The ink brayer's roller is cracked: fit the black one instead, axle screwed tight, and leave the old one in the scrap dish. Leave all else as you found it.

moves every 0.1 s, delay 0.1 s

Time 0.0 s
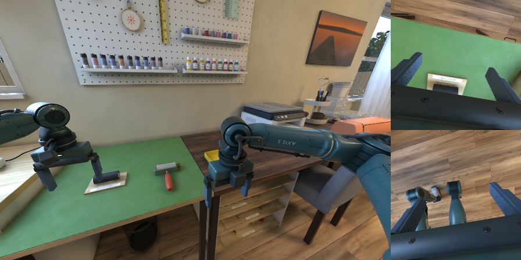C521 R529585321501600500595499530110e602540311 L414576329501600500405501470110e387533259

hold
B504501500
B515504501
B530508503
B543512504
B552515505
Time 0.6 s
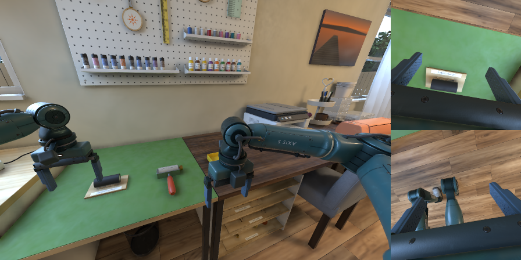C521 R529584321501600501595499530110e603541309 L414576329501600501405501470110e388533258

B556516505
B555515505
B550514504
B541512503
B529508502
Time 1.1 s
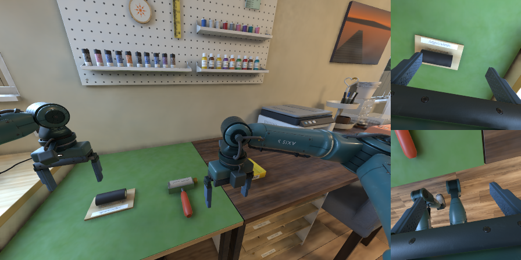C521 R529585321501600500595499530110e603540309 L414576329501600500405501470110e388533257

B514504501
hold
hold
hold
hold
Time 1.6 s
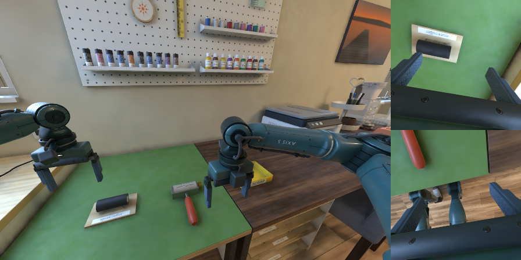C521 R529584321501600500595499530110e601541312 L414576329501600500405501470110e387533260

hold
hold
R500500501498516502460 L512504503503513503460
R501501503497533505460 L525508506506527506460
R502501505496545507460 L535511508508537508460
R501500505495551508460 L539513509509542509462
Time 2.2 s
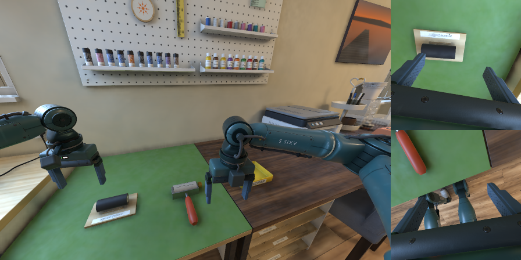C521 R529585321497600499600503507099e603541310 L419578330497600505401497489096e388534261

R500500506495554508460e515501488 L541514510509544510500e509501511
R501501506495554508460e515500487 L543513510509545511500e511499512
R501500506492554508500e514501487 L543512509508544513500e514499515
R501500506489554508500 L542513509507543516500
R501500506486553508500 L541513510506542519500
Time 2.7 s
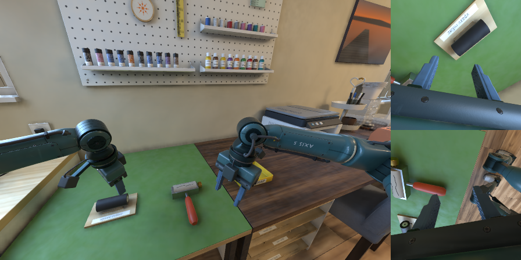C521 R529585324480598500559512420054e611542304 L441585335490596528426474562058e393534267

R501500506484552509500 L541512509505541521500
R501500506484552509500 L542512509505540522500
R501500506484552509500 L542512509506540522500e531494520
R501500506482551509500 L543512509505540523500e534492519
R501500506479550509500 L543511509505538526500
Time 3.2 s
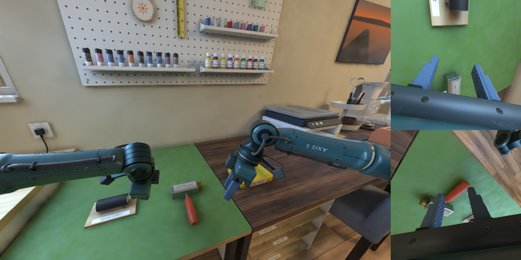C521 R529585328462592501457483412041e618545296 L466593340483584551513451586058e411532281

R501500506475549509500 L542513509504536528500
R501500506474548509500 L540515509503535530500
R502500506473548510500 L539517508503533533500
R502500506473548510500 L537518507503531533500
R502499506471546509500 L532516506503526529500
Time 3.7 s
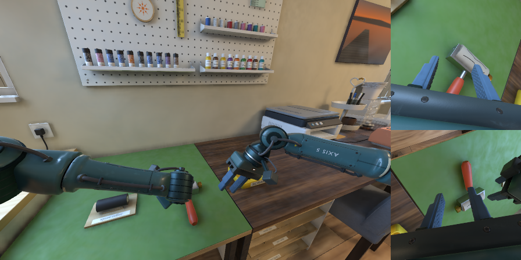C521 R530585331448585501416449484041e622547291 L486600345479571567579472555058e432531288

R501499506469544509500 L524512505502520522500
R500499506467543510500e505498492 L514507503501511512500e515502501
R501500505465542510500 Le503504501
R501499506464541510500
R502500506464540510500
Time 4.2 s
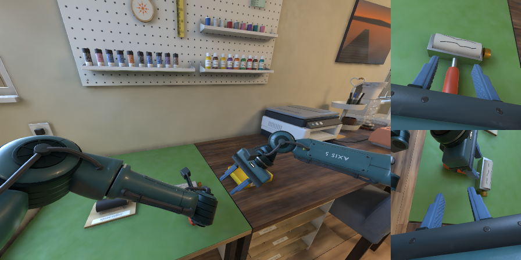C521 R531585334433574502459461582041e625548285 L497606347478562576596500527058e446533290

R502499506463539510500
R502499506461537510500
R501499506458535510500
R501500505457533510500
R502499505457532511500
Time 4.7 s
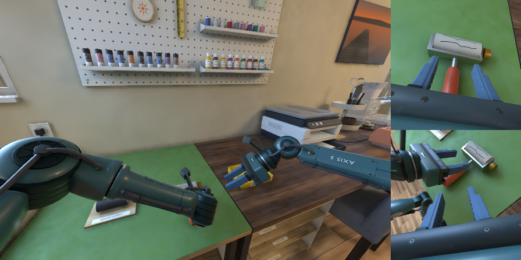C521 R531584338422562502527531591041e627549282 L497606347478562576596500528058e446533290

R502499505459530510500
R500499504473520507500
R499500501488508503500e500493500 Le500500499
R500500500495503501500
R501499501497503501500e500489500 Le500500499
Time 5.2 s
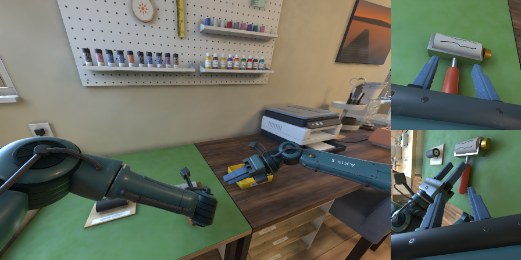C521 R532584339415553503547572551041e627549281 L497606347478562576596500528058e446534290

R501501501497503501500
R500500501497503501500e499491500 Le500500499
R501501501496502500500
R501500502498502500500
R501501501499501500500
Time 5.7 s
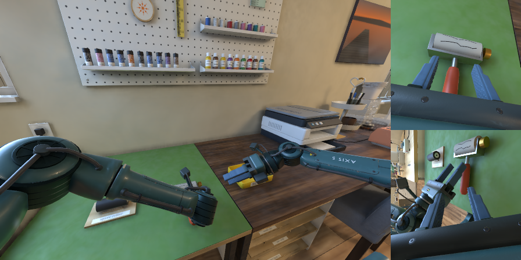C521 R532583340414552504548576544041e627544281 L497605347478562576596500528058e446533290

hold
R500500500
hold
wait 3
L500508502500500500492e497511502
L501516504e496524504
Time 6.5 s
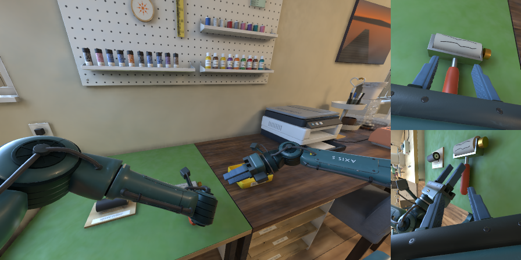C521 R532584340415552505548576543041e627544281 L497605347478562576596500528058e446533290

L500521503e497523503
Re500498500 L500520500e499522502
L501517499e497520501
Re500498500 L500513500e498517501
R500500500499500501500 L500507500
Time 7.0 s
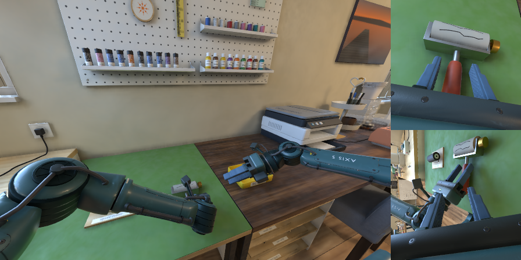C521 R532583340415552505548576543041e627543281 L497614348478562576596500528050e445544292

L500502500
hold
hold
L500500500500500500460
L500500500500500500460
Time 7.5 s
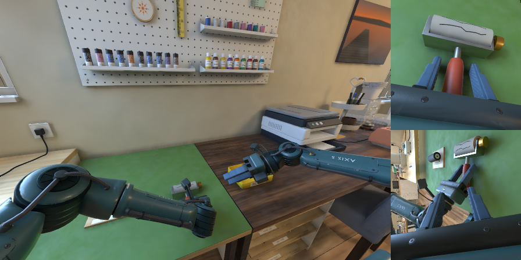C521 R532584340414551504548577542041e627543281 L497617348478562576596500528050e445547292

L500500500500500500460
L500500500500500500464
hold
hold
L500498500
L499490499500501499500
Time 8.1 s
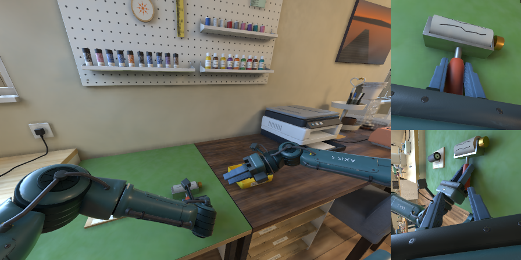C521 R532584340414551504548577542041e627543281 L497617348478562576596500528027e445547292

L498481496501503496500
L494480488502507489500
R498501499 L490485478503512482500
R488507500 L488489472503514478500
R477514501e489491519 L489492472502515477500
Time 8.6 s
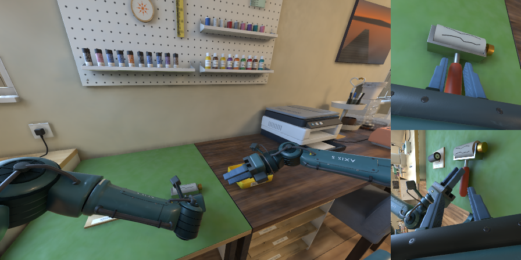C521 R532584340414551504548577542041e627543282 L494610343496562578597485517028e430542289

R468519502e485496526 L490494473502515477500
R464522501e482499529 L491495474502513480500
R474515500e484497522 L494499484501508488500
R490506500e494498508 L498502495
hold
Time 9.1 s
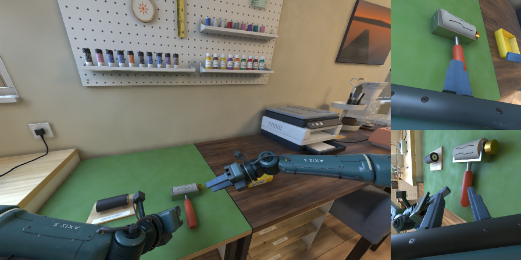C521 R517593341414551504548577542041e620540294 L489606330535553577587451495000e402548277

hold
hold
R513493500 L503500507499497506540
R525485499 L506499514499493513540
R531482498 L509498520499490518540
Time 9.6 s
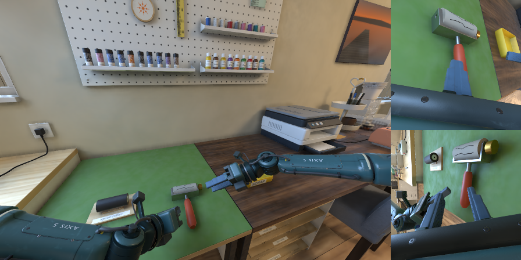C521 R519592341414551505548577542041e621541292 L490607331533555577588453496000e404547278

R528484498 L509498522498488520540
R517490500 L510497522498488521540
L510497521498488520532
R500500500 L507497518498489517500
L506497513499492513500
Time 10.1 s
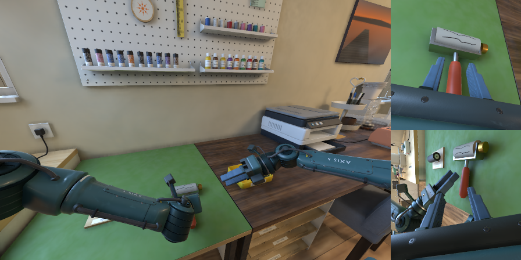C521 R530585340414551504548577542041e626545283 L495606342495562578598487516044e431538289

L504498507500496507500
L501500502500499503500
L499500500
hold
L500501500500500499493
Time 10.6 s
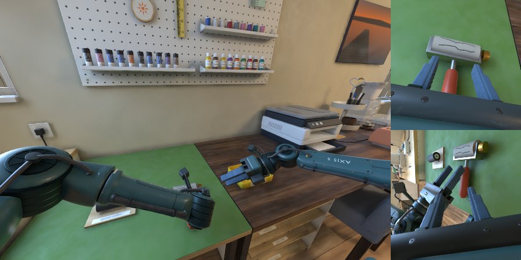C521 R530585340414551504548577542041e626545283 L496605346481562577597501524058e441538291

L500507500
L500515500
L500521499
L500522499
L500520500
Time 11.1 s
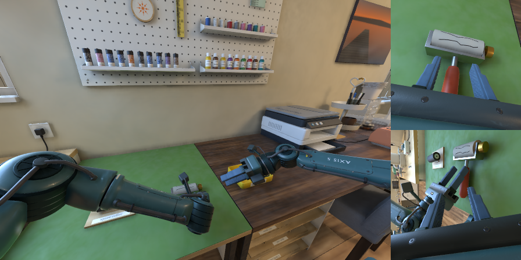C521 R530585340414551504548577542041e626545283 L496610345482562576597500524051e441541291

L500516500
L500509499
hold
hold
L500500500500500500460
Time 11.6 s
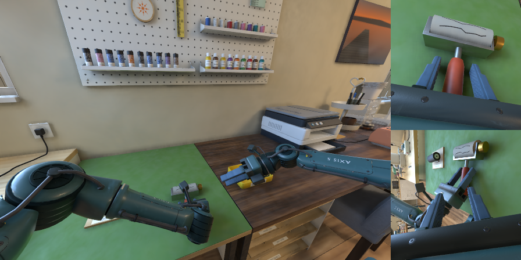C521 R530585340414551504548577542041e626545283 L496617345482562577597500524051e443546291

L500500500500500500460
L500500500500500500460
L500500500500501500460
hold
L500500500500500500500
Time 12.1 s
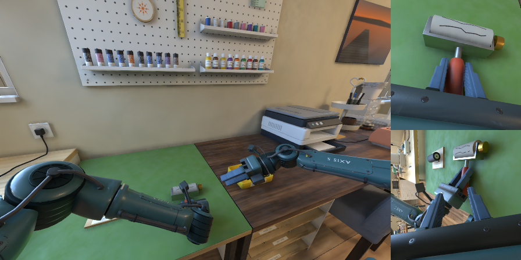C521 R530585340414551504548577542041e626545283 L496617345482561577597500523027e442546291

L500495500
L499486499500501498500
L496481494501504493500e480485497
L492482485502508485500e458485492
R495503500499501500500e497495503 L491486478503512479500e445493487
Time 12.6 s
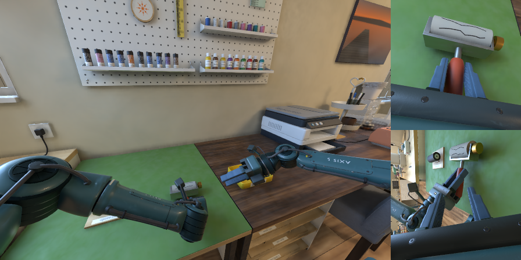C521 R530586340414551504548577543041e626545283 L495613343490563577598493519027e438543291

R485509501498502500500e493492512 L489487476503513477500
R475512502497503501500e488491520 L490489476502512477500
R469517501495503501500e483493526 L490491476502512478500
R469517501495503501500 L492497481502509484500
R474514501496503501500 L496505491502504492500
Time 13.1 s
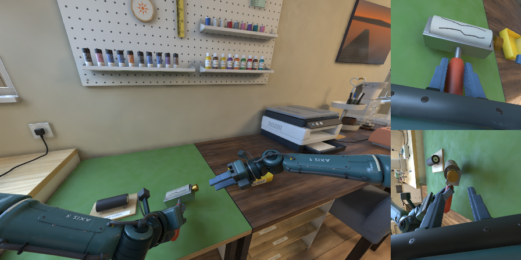C521 R519592341414551505549580536041e621541291 L490607330533555576588453496027e407543280

R483509501498503501500 L500508498
R493505501
L500500500
R501499500500500500500
hold
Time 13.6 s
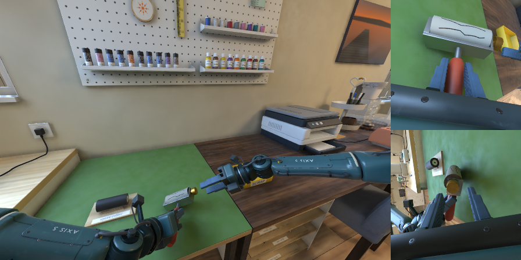C521 R513595341414550506549581532041e616540297 L489609329536554576586450494027e402548277

R500500500
R493502500496502500496
R481506500490505501500
R476510501488506501500
R477510501491505501500
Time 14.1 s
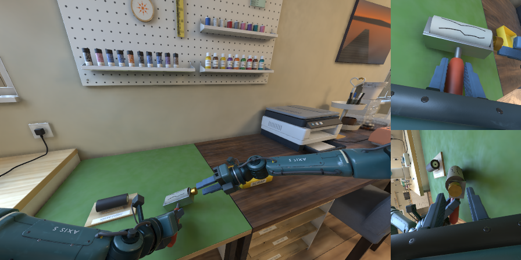C521 R508597341414550505550584522037e614539300 L489609329536554576586450494027e402548277

R485508500495503501500
R493503500
hold
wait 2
R501500499500500500464
hold
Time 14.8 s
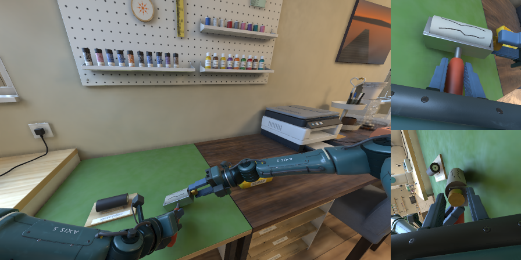C521 R502599342413550505550586514037e608539306 L489609329536554576586450494027e402548277

R500500500
hold
hold
hold
R500500500511494499500
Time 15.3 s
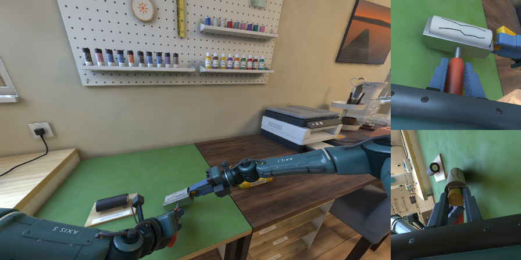C521 R502599342413550505550585514025e608539306 L489609329536554576586450494027e402548277

R500500500531483498500
R500500500545474497500
R500499500549472497500
R500499500550472497500
R500500500550472497500
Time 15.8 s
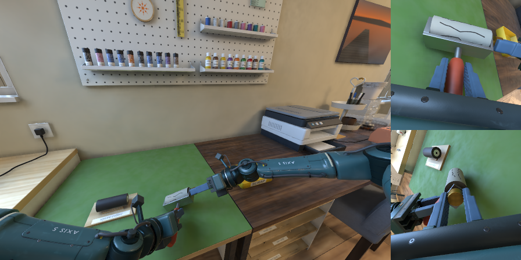C521 R502599342414550505534551579025e610543305 L489609329536553577586450494027e402548277

R500500500550471497500
R500500500549471497500
R501499500549472497500 L500499500501501500500
R501499500549472497500
R500500500550471497500
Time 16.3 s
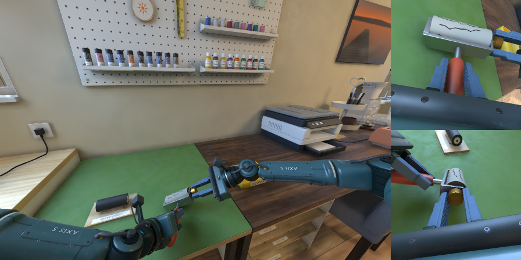C521 R503599342414550506484462591025e612550303 L489609329537553576586450494027e402548277

R500500500549471497500 L500499499
R501500500549471497500
R501500500550471497500
R501500500550472497500
R501500500549472497500e501505498
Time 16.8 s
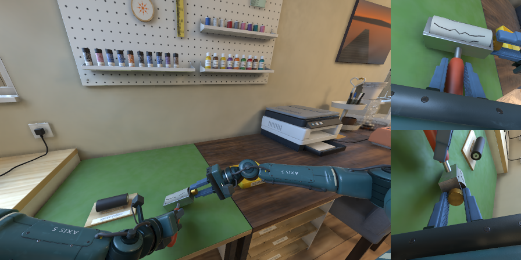C521 R502599342413550505451413507025e613556302 L489609329536553576586450494027e402548277

R500500500549472497500
R500500500550472497500
R501500500550472497500
R501500500550472496500
R501500501550472496500
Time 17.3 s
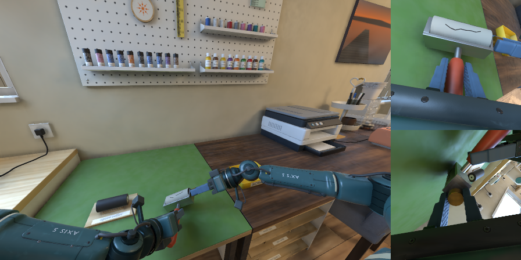C521 R502600342413549506469455416025e613560300 L489610329537553576586450493027e402549277

R501500501550471497500
R501500501550471497500
R501500501550472496500e501502499
R501500501550472496500
R501500501550472497500
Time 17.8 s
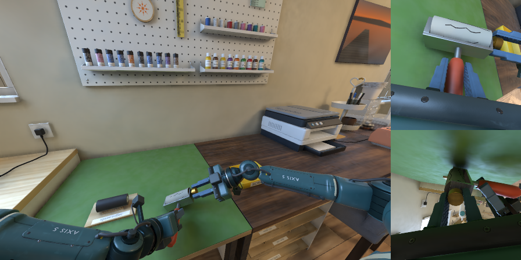C521 R502599342413550505520545413025e613564299 L489609329537553576586450494027e402548277

R501500501550472497500
R501500501550472496500
R501500501550472496500
R501500501550472496500
R501500501539478497500
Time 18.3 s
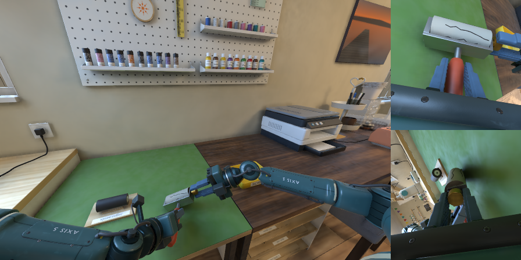C521 R502599342413549505549587501025e613568298 L489609329537553576586450494027e402549277

R501500501519489498500
hold
hold
R501499501500501499513
hold
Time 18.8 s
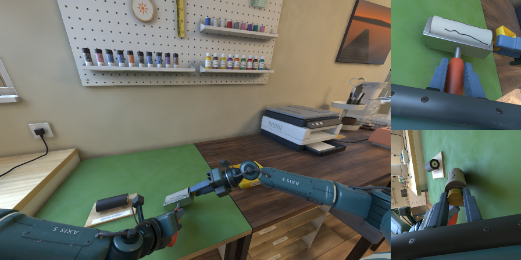C521 R502599342413549505548582531025e613570298 L489609329537553576586450494027e402549277

hold
hold
R500500500496502500500
R500500500479511502500e500494502
R499500500461522503500
